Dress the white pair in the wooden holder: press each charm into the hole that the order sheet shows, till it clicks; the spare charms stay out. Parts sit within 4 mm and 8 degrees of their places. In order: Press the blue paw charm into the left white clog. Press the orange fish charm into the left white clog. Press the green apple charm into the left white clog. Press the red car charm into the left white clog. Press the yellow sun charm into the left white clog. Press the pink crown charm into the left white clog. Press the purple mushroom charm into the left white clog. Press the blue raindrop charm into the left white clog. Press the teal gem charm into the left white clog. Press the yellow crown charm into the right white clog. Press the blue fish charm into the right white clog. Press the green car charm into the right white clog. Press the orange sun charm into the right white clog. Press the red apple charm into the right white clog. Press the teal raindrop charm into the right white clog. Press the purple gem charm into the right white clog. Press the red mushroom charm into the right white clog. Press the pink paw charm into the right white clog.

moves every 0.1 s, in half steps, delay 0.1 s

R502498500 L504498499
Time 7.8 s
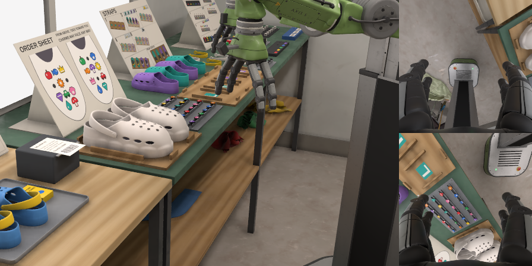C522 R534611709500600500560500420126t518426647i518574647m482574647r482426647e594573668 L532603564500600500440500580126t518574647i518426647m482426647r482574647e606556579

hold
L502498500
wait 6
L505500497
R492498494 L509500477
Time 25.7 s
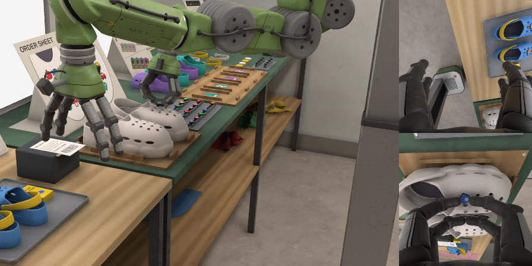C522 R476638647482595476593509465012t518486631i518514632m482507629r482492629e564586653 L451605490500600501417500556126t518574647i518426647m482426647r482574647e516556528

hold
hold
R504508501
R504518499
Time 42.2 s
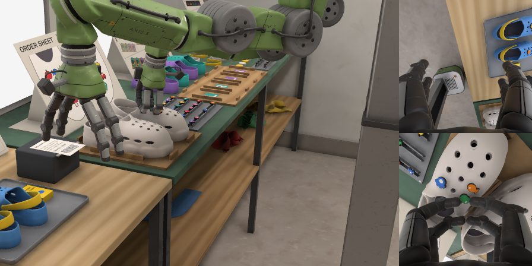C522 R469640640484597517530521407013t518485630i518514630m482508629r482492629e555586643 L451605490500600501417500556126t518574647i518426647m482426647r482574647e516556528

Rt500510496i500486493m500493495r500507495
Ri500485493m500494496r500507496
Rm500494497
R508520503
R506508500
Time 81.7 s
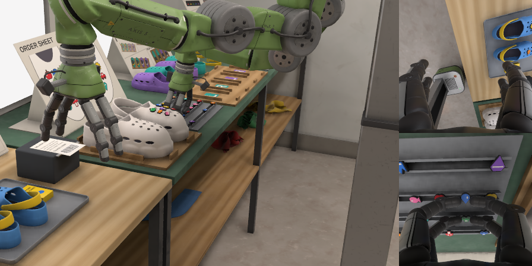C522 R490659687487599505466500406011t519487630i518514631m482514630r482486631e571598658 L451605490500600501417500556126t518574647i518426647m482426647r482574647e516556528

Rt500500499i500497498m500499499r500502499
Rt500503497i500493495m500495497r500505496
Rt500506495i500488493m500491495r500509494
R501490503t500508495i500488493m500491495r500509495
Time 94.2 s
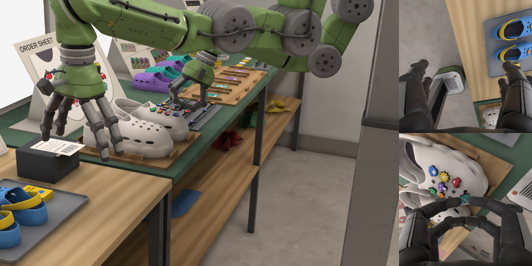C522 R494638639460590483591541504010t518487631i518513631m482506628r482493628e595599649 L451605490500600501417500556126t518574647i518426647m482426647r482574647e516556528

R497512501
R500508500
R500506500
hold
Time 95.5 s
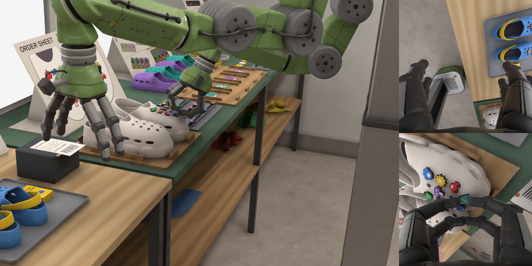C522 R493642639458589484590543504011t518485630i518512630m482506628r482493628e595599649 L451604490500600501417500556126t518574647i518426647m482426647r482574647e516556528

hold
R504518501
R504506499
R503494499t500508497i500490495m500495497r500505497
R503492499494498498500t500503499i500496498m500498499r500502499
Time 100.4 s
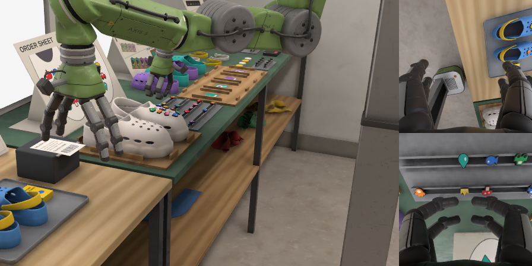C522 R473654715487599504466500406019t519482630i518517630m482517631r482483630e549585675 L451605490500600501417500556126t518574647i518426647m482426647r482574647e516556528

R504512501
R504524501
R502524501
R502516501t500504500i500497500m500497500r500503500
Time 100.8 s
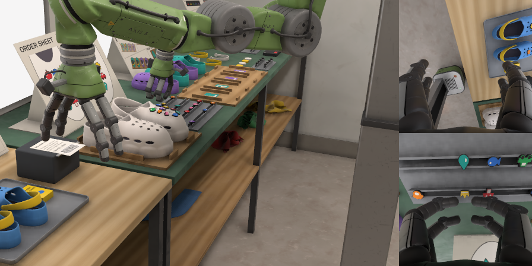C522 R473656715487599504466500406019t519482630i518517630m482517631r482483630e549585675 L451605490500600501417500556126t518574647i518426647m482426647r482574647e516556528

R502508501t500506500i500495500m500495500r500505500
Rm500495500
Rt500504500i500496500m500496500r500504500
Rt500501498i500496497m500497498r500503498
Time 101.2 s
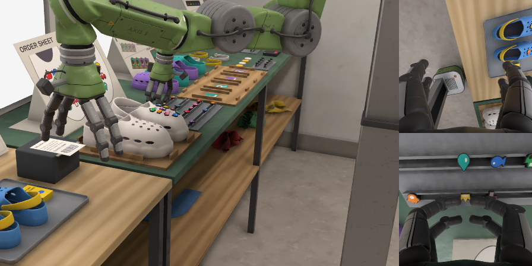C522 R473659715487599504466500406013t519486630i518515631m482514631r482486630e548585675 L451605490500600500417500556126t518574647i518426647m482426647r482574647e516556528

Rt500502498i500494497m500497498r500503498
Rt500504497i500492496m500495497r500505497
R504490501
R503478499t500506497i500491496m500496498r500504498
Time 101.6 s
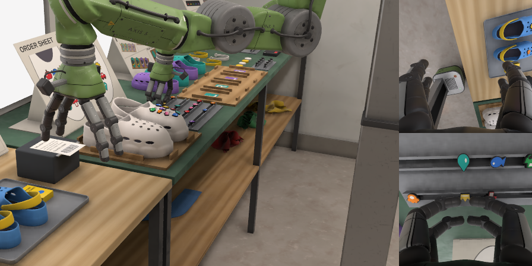C522 R473659715487599505466500406012t519486630i518514630m482509629r482491628e548585675 L451605490500600501417500556126t518574647i518426647m482426647r482574647e516556528

R501454492
R499434478499496502500t500507496i500489495m500496498r500504498
R497430450499488502500t500508496i500488494m500495498r500505498
R494436423501480504500
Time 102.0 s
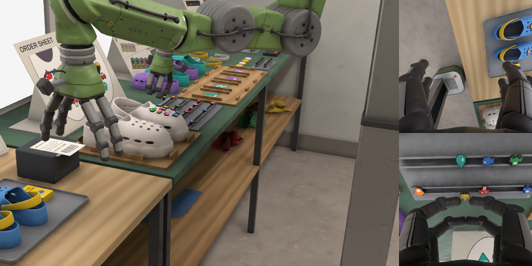C522 R473650713486599504467500406012t519486631i518514631m482507627r482493627e550586674 L451605490500600500417500556126t518574647i518426647m482426647r482574647e516556528

R491446406500472506500t499509495i500487493m500494498r500506498
R492452399498468506500i500488494m500495498r500505498
R490454399498466506500t500508496i500489495m500497499r500503499
R490456399497466508500t500507497i500491496m500498499r500502499
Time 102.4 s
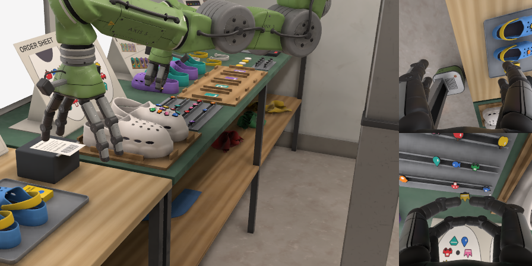C522 R471640698482598503482499402012t518486631i518514631m482506628r482494628e554588666 L451605490500600501417500556126t518574647i518426647m482426647r482574647e516556528

R490462397497466508500t500505497i500492496m500499500r500501500
R491470395495466507500t500504497i500493496m500501500r500499500
R492480393495466507500t500503498i500494497m500502501r500498501
R492488391495466507500i500495497r500498501
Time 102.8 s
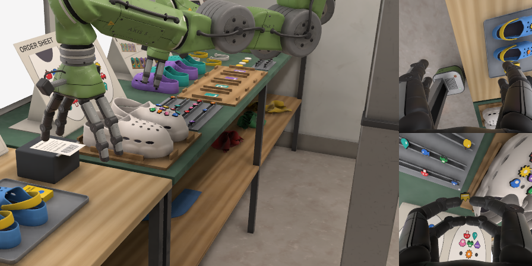C522 R468631673476597496509498400012t518487631i518514632m482507629r482493629e556589659 L451605490500600500417500556126t518574647i518426647m482426647r482574647e516556528

R492496391495468507500
R492496393495468507500i500494497
R492498391494466506500t500504498m500499500r500501500
R494498392494468506500i500493496m500499499r500501499
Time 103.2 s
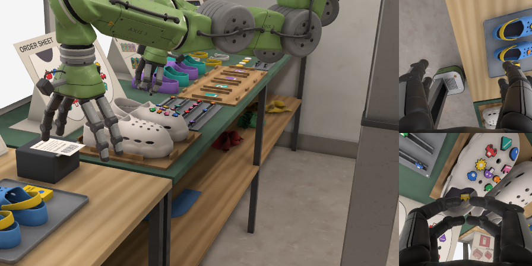C522 R466629653474596489530497405012t518487631i518514632m482508629r482491629e557590652 L451605490500600500417500556126t518574647i518426647m482426647r482574647e516556528

R493498395494472506500r500502499
R493498402496476505500r500501499
R495498420497486503500
R497500444497494503500t500505497
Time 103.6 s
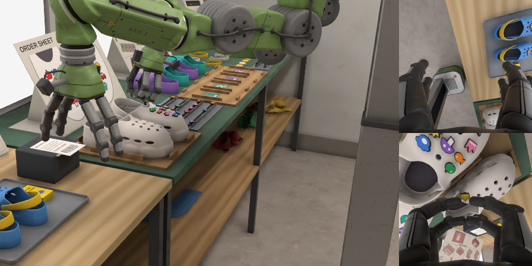C522 R464629627474594479552496415012t518486632i518514631m482507629r482492629e555590646 L451605490500600500417500556126t518574647i518426647m482426647r482574647e516556528

R501500473497498501500
hold
R502498501
hold
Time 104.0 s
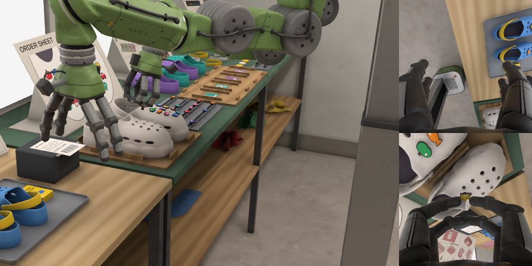C522 R464629619474594478554495416012t518486632i518514631m482507629r482493629e554590644 L451605490500600501417500556126t518574647i518426647m482426647r482574647e516556528

R502500501
R498514499
R494528498
R494530498
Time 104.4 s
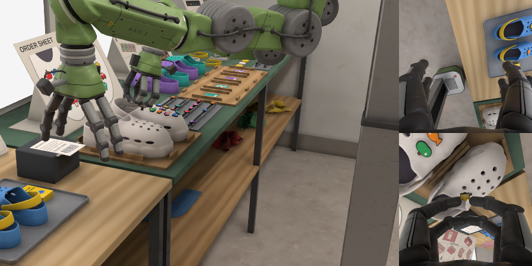C522 R463630619474594478554495416012t518486632i518514631m482507629r482493629e554590644 L451605490500600501417500556126t518574647i518426647m482426647r482574647e516556528

R498524499
R501518498
R503514499i499493497m500499500
R502508501
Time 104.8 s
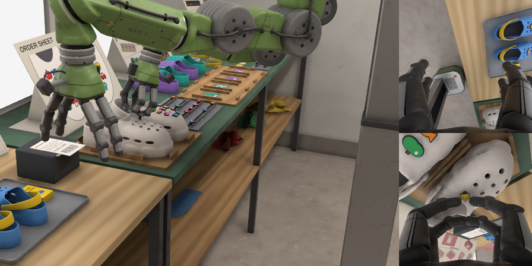C522 R462636618474594478554495416012t518486632i518514631m482507629r482493629e554590643 L451605490500600501417500556126t518574647i518426647m482426647r482574647e516556528

R502506501i499493497
Ri499493497
Ri499493497
Ri499493497
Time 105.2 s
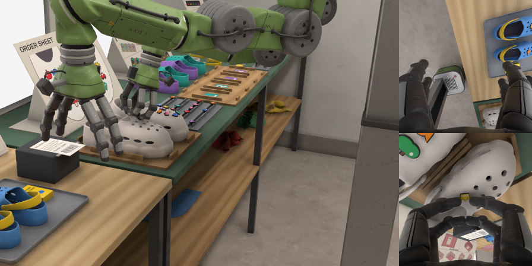C522 R462638618474594478554495416012t518487631i518514632m482507629r482493629e554591643 L451605490500600501417500556126t518574647i518426647m482426647r482574647e516556528

Ri498493497
Rt501504497i498494497m500501500
R502498501i498494497
R502504501i498494497
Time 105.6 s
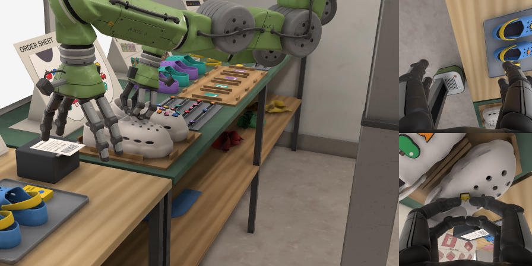C522 R462638618474594478554495416012t518487631i518514632m482507629r482493629e554591643 L451605490500600501417500556126t518574647i518426647m482426647r482574647e516556528

R504514501i498493497m500499500
R506520500t500505497i498492496m500498499r500501499
R506526500t499506497i498490495m500496498r500503498
R508526501t500508496i498487494m500494496r500506497
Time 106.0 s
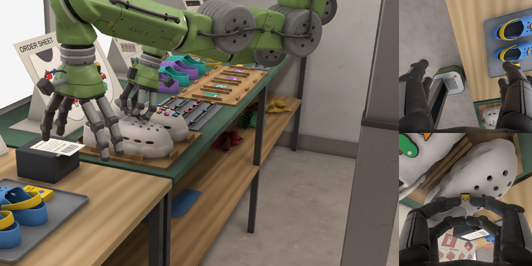C522 R462639618473594478554495416012t519486630i518514631m482507629r482493628e554591643 L451605490500600501417500556126t518574647i518426647m482426647r482574647e516556528

R508524503t500509497i500485494m500493496r500507497
Rt500510497i500485494r500507496
Rm500493496
hold
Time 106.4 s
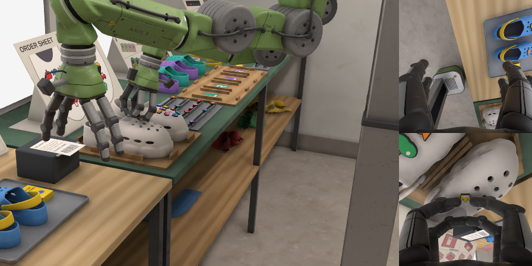C522 R462639618473594478554496416012t519486629i518515630m482506628r482494628e554591643 L451605490500600501417500556126t518574647i518426647m482426647r482574647e516556528

R506516500
R506500502
R504494501497500501500t500505498i500492497m500496498r500503498
R504494501496500505500t500500499i500500499m500499500r500501500
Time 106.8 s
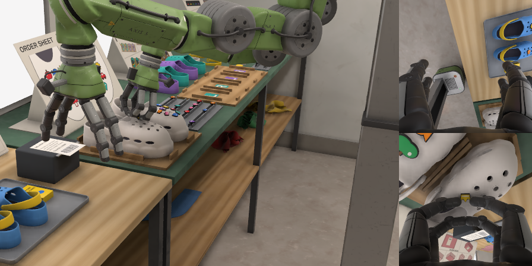C522 R462639618474594478554495416012t519487631i518514631m482506628r482494628e554590643 L451605490500600501417500556126t518574647i518426647m482426647r482574647e516556528

Rt500499499i500501499m500501500r500499500
R504494499499500504500t500498499i500502499m500502500r500498500
R506490502t500497499i500503500m500502500r500498500
R505484504t500498500i500502500m500506501r500494501
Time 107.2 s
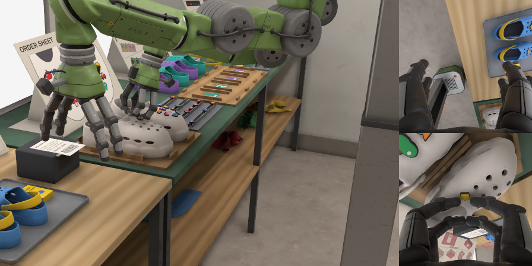C522 R462638618472593476554495416014t519485630i518515630m482508628r482492628e555591644 L451604490500600500417500556126t518574647i518426647m482426647r482574647e516556528

R507474515t500500501i500499500
R515462535500498500500t500501501m500505502r500495502
R523464561501492498500m500503501
R527476584504486495500r500498501
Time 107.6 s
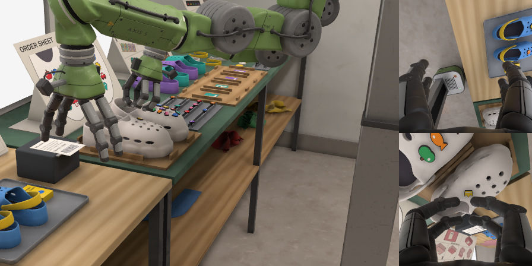C522 R463633621471593476555495416016t519484630i518516630m482513630r482487629e556591645 L451605490500600501417500556126t518574647i518426647m482426647r482574647e516556528

R531490598506480494500
R531496603506474494500
R529500602509472493500
R529500602509472493500
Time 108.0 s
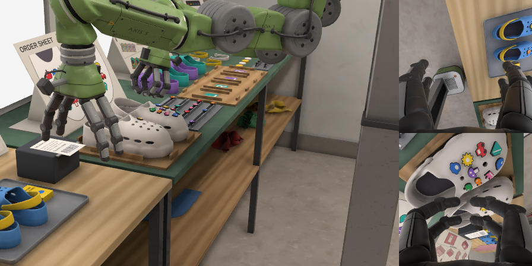C522 R470630643479595476567496426014t519485630i518515630m482515630r482485630e558591651 L451605490500600501417500556126t518574647i518426647m482426647r482574647e516556528

R531502603511472493500
R531504603510472495500
R532514601510472495500
R531528598510472495500
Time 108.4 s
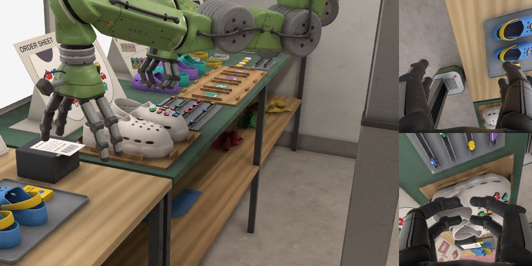C522 R476631664487597479581498441014t519485630i518515630m482515630r482485630e557588658 L451605490500600501417500556126t518574647i518426647m482426647r482574647e516556528

R530540594510474495500
R530550589511474498500
R529558585511476498500
R527564580509478499500
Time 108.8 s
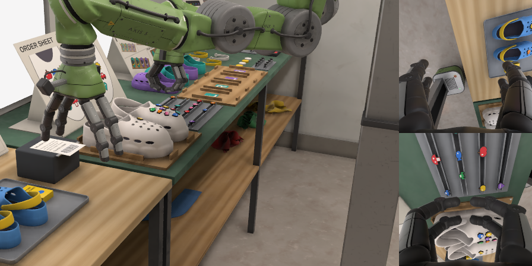C522 R482640683493598484591499458014t519485630i518515630m482515630r482485630e557587664 L451605490500600501417500556126t518574647i518426647m482426647r482574647e516556528

R520562562506486500500
R512554536504494499500
R507538515
hold
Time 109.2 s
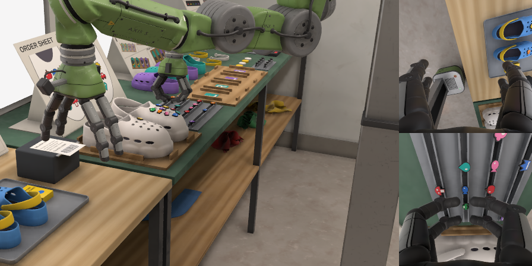C522 R485652695496599486594499466014t519485630i518515630m482515630r482485630e557588668 L451605490500600500417500556126t518574647i518426647m482426647r482574647e516556528

R503504499
hold
hold
hold
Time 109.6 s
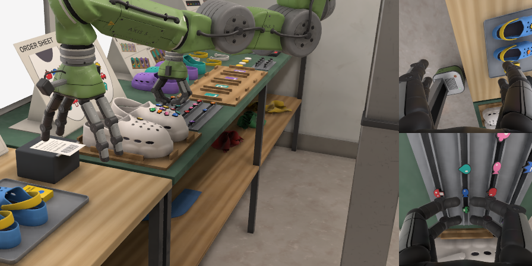C522 R485654695495599487594500466014t519485630i518515630m482515630r482485630e557589668 L451605490500600501417500556126t518574647i518426647m482426647r482574647e516556528

R504512501
R504526499
R504526499
R502516501499500502500t500503500i500498500m500498500r500502500
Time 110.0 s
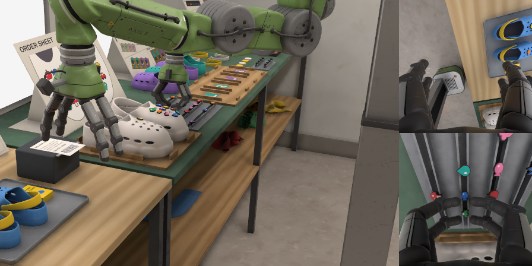C522 R485656695496599487594500466014t519485630i518515630m482515630r482485630e557589668 L451605490500600501417500556126t518574647i518426647m482426647r482574647e516556528

R502508501t500505500i500496500m500495500r500505500
Rt500505500i500496500
R502500501t500499500i500499500m500499500r500501500
Rt500501498i500496498m500497498r500503498
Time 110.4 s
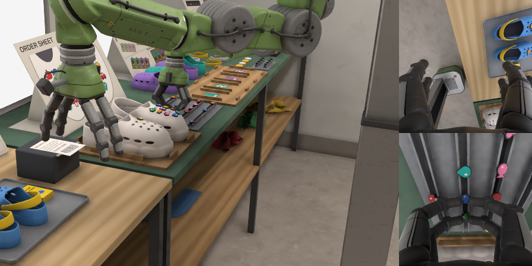C522 R485659694495599487594500466008t519488630i518512630m482511630r482489630e557590668 L451605490500600501417500556126t518574647i518426647m482426647r482574647e516556528

Rt500502498i500495497
R502496501t500503499m500496498r500504498
R502488501t500504499i500494498m500497499r500504499
R502478501t500505498i500493497m500496498r500504498
R500456494t500506497i500492496m500496498r500504498
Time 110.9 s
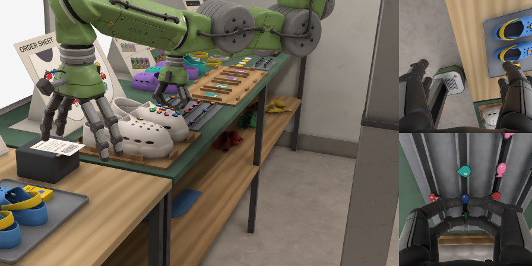C522 R485658694495599487594500466008t519488630i518512630m482507628r482493628e557590668 L451605490500600501417500556126t518574647i518426647m482426647r482574647e516556528

R500438483t500507496i500490495m500495498r500505498
R493428461m500495498r500505498
R487430440501500503500t500508496i500488494m500494497r500506497
R482434426i500489494r500505497
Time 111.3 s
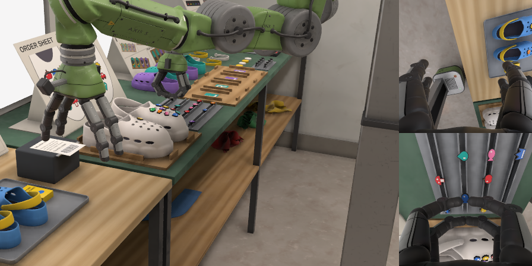C522 R484645689494599487594501466007t519489631i518512631m482506628r482494628e558589666 L451605490500600500417500556126t518574647i518426647m482426647r482574647e516556528

R482442419499498502500t500507496i500490495m500496498r500504498
R480450414499498502500t500505497i500492496m500497499r500502499
R479458412499500502500t500504497i500493496m500499499r500501499
R478470407499500504500t500504498i500494497m500499500r500500501
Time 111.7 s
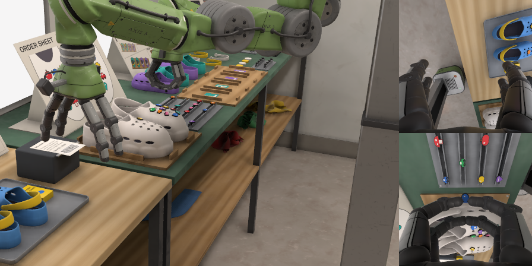C522 R479633671492599488594504466007t519489631i518512631m482506628r482494628e558587660 L451605490500600501417500556126t518574647i518426647m482426647r482574647e516556528

R479480405501500504500t500503498i500495497m500500501
R478490403
R478494403501500504500i500496498m500501500r500500499
R478498403r500499500
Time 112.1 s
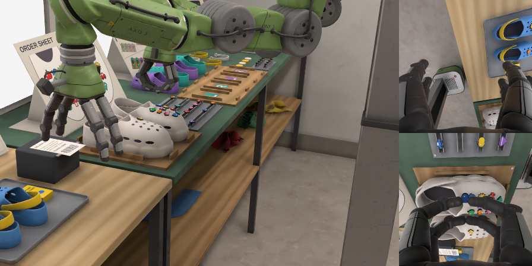C522 R474630651490599489594506466007t519489631i518512631m482507630r482493630e556587653 L451605490500600500417500556126t518574647i518426647m482426647r482574647e516556528

R477498405499500504500t500502498
R477498405499500504500t500503498
R477498405501500504500t500504498i500494497m500498499r500502499
R479498403501500504500i500493496m500497498r500503498
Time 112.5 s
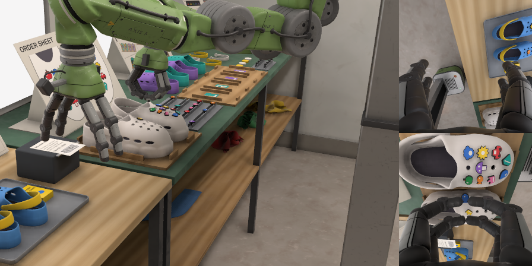C522 R469630630488599490594508466007t519489631i518512631m482508629r482492629e552586646 L451605490500600500417500556126t518574647i518426647m482426647r482574647e516556528

R480498408t500505497
R483498428499500504500
R490498452
R498498476
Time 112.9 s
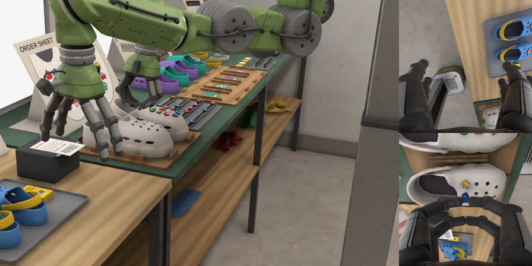C522 R464630614486599491593510466007t519489631i518512631m482507628r482493629e547584638 L451605490500600500417500556126t518574647i518426647m482426647r482574647e516556528

hold
hold
hold
R502498501
